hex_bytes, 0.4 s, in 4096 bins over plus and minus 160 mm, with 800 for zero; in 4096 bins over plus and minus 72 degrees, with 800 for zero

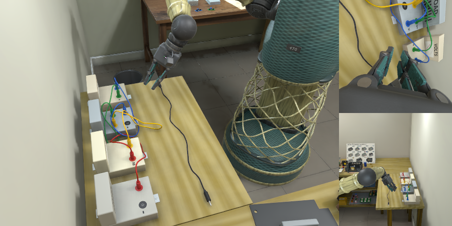R -66 582 809, -50 85 -15, -84 -43 33, 22. Base. Camera 688, 0 68 73, 100 0 0

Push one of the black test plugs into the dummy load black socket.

49A7C578BA6872756DCE1800800800
